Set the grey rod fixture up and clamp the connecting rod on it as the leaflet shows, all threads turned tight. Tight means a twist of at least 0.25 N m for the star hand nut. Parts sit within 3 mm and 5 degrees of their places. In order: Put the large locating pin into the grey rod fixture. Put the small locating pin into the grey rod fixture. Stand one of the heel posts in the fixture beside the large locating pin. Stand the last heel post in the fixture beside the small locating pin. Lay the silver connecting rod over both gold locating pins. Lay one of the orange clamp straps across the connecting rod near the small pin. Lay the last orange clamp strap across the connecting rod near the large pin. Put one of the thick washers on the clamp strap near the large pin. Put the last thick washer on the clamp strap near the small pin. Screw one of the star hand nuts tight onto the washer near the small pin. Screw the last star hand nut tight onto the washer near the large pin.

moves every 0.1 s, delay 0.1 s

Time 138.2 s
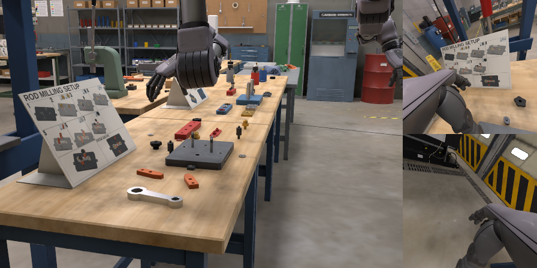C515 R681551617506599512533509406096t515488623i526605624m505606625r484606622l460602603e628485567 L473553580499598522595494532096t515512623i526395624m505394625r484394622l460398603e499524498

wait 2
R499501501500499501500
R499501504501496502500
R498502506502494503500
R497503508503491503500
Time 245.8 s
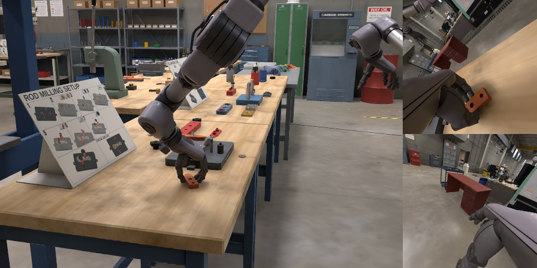C515 R659551627497594534596493527096t515488623i526605624m505606625r484606622l460602603e671528530 L493607530493597525404501472029t515475624i523429625m505434625r489460566l473462559e513507470

Li499505500m500499500
Li499506500
Li499507500
Li499507500
Li499508499
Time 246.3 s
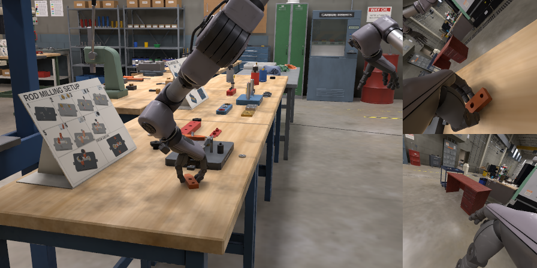C515 R659551627497594534596493527096t515488623i526605624m505606625r484606622l460602603e671528530 L493607530494597525404501472029t515477624i522433626m505433625r489460566l473462559e513507470

Lt501495499i499507498m500503499
Lt502481496i499512496m500509497r500500498l500500498
Lt503469490i499517493m500515494r500500497
L499499499t503466487i498519492m500515493l500500497
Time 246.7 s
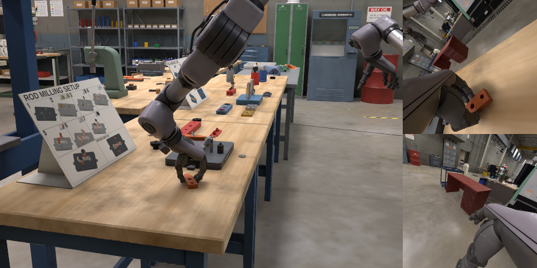C515 R659551627497594534596493527096t515488623i526605624m505606625r484606622l460602603e671528530 L493607530493597525404501472024t515475624i522437626m505436625r489460565l473462559e513507470

L499494499t504466487i498521492m500515493r500500497
L500484501499499501500r500500497l500500498
L501475504499498502500l500500498
L503469509498494505500t504469488i498519493m500514494r500500497l500500498
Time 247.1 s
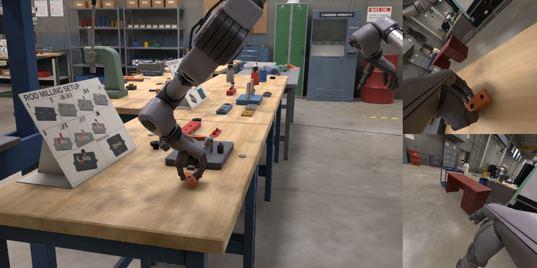C515 R659551627497594534596493527096t515488623i526605624m505606625r484606622l460602603e671528530 L493605530493597524404500471022t514474624i522437625m505436624r489460562l473462556e511504467

L507466517497489507500t505468488l500499498
L511468526499485507500t505466486i498520492m500515493r500499497l500499498
L512472532502482505500l500499498
L512477535505480501500l500499498
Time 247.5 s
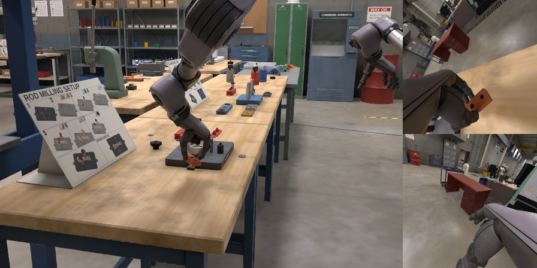C515 R659551627497594534596493527096t515488623i526605624m505606625r484606622l460602603e672528530 L495590537480596518410490458022t514474624i522437626m505436624r489460558l473462553e508497459

L512483535507480497500t505467487r500499499
L512487536508481495500
L512491536508481494500
L511493538508480493500r500499499l500499499
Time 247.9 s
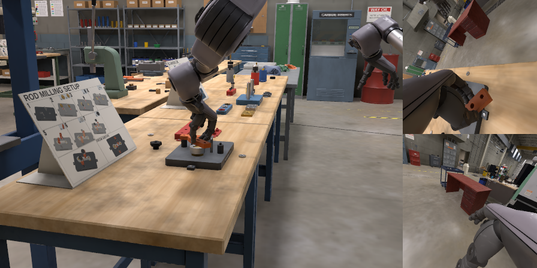C515 R659551627497594534596493527096t515488623i526605624m505606625r484606622l460602603e671528530 L500582553477595520427496432022t515474624i522437626m505436624r488458557l472461551e514501459

L512496538507480493500
L512498539505480494500
L513501539501481496500
L512503537497482498500
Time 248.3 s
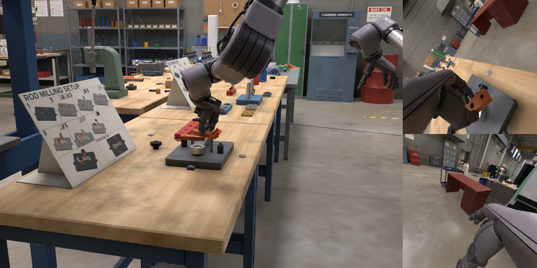C515 R659551627497594534596493527096t515488623i526605624m505606625r484606622l460602603e671528530 L505581570480595523451510414022t515474624i522437626m505436624r488457556l472460551e527514467

L511505534494484500500
L509506527493488502500
L507506520494492502500
L504505512496496502500
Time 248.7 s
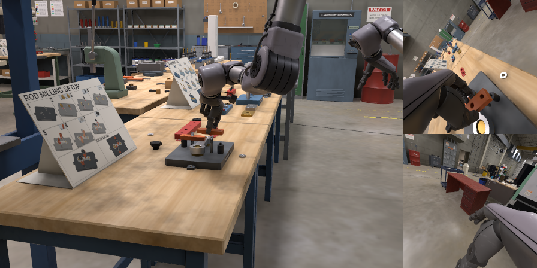C515 R659551627497594534596493527096t515488623i526605624m505606625r484606622l460602603e671528530 L509583584478597511473505404022t515474624i522437626m505437624r488457556l472460550e544525484

L502504507497498502500
L501503504499499501500
L501501501
hold
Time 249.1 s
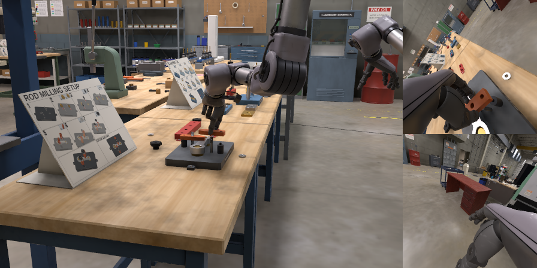C515 R659551627497594534596493527096t515488623i526605624m505606625r484606622l460602603e671528530 L510585588476597506477500403022t515474624i522437626m505437624r488457556l472460550e549527491

L500499500
hold
hold
L499502501500499499500
L498505502
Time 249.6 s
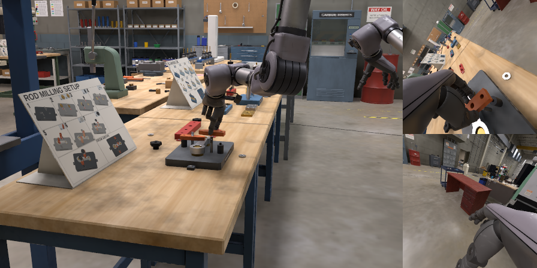C515 R659551627497594534596493527096t515488623i526605624m505606625r484606622l460602603e671528530 L510585588475597506477500403022t515474624i522437626m505437624r488457556l472460550e549527491

L499507502499499499500
L500507501
L500508500
L500509499
